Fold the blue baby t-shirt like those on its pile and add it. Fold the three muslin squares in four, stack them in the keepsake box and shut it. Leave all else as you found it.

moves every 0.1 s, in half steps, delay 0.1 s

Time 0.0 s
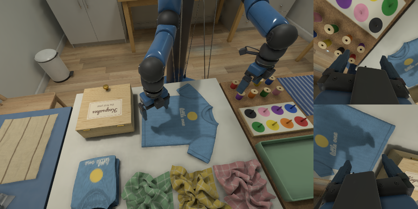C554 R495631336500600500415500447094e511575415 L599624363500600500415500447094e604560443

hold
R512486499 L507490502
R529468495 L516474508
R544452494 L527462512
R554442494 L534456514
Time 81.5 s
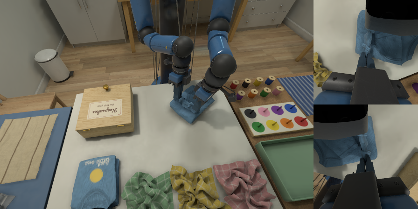C554 R521635361497598479432483429007e485601440 L540635343480598496568517572006e570589423

hold
hold
hold
hold
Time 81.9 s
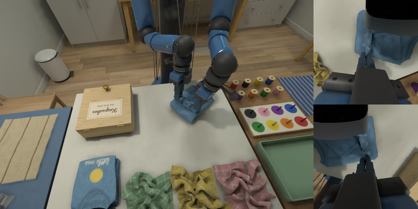C554 R522635362497598479432483429007e485601440 L541635344480598495568517572006e571589423

hold
R513500513494500505500 L513500513495500506500
R525502526489500511500 L525502523490502513500
R535502536485500514500 L536502533488502517500
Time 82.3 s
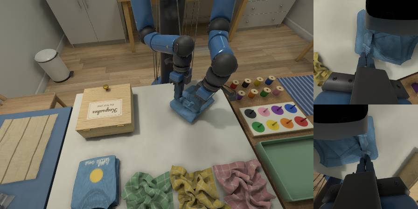C554 R522635363496597478432481429007e485601441 L541635344478597494567520571006e572590425

R539502541485500514500 L536502538488502517500
R539504541485500514500 L536504538489500516500
R539506538485500514500 L537506535489500516500
R534508534487498513500 L534506532488502517500
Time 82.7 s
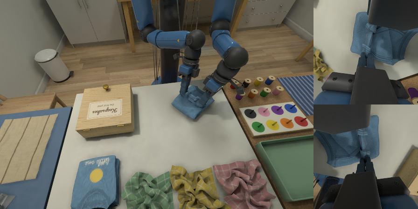C554 R531636371486593467435466432007e486602446 L549636352466593486565534568006e578597438

R529510531487498513500 L529508528489502516500
R525514526492500509500 L524514525493500510500
R520518523496500505500 L520520520494500505500
R516524518497500502500 L518526517495500504500
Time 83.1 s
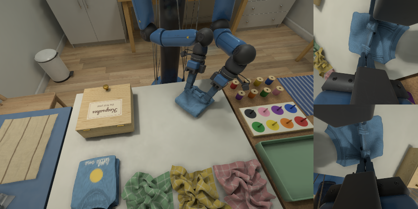C554 R537638378478588458439454435007e487602449 L556638359456588479561546565006e582601449

R515530516497500502500 L517528515
R514528515497500502500 L513526513497500502500
R511522511497500502500 L510522510497500502500
L506514508
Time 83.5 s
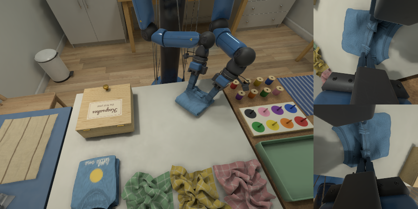C554 R541644381476586456440451437007e488602450 L559644362454586477560549563006e583602455

R501502502
L500500500
hold
hold
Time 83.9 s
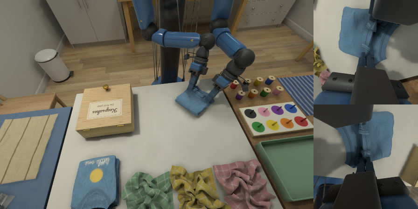C554 R541645382475586455440450437007e488602450 L560645363454585476560550563006e583602456

hold
R501500502
R503500500 L503500500
hold
hold
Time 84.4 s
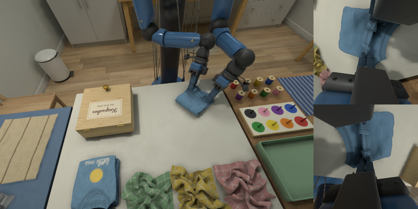C554 R542645382475586456440450437007e488602450 L560645363454586476560550563006e583602456

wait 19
R500500500500500500514 L500500500500500500515
hold
hold
hold
hold
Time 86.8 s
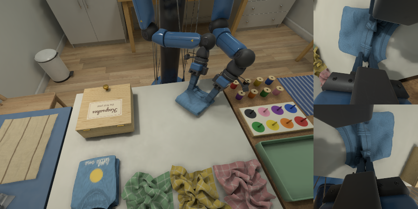C554 R542645382475586456440450437007e488602450 L560646363454586476560550563021e583602456

hold
R502498503 L502496503
R506494508 L505494506
R509490511 L507490510
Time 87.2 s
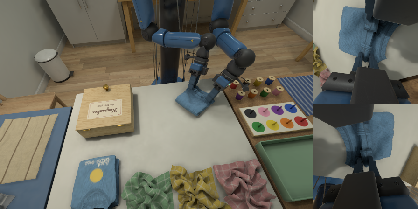C554 R542645383475586456440450437021e488602450 L561645363454586476560550563021e583602456

R510486510 L510486510
R508476507 L509478508
R502466503 L504466505
R500460500 L500460500
